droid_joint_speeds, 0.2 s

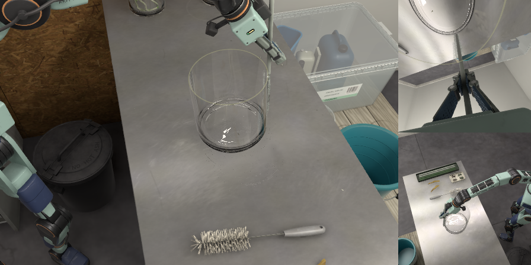R joints -41 55 11 45 -16 42 13, 631 588 300, 47 41 -79, -64 77 2, 5. Torso joints 445. Camera 847 -155 926, -32 54 -78, 86 51 1

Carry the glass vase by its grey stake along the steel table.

[-0.28, 0.03, -0.04, -0.06, -0.05, 0.05, 0.12, 1.00, 0.000]
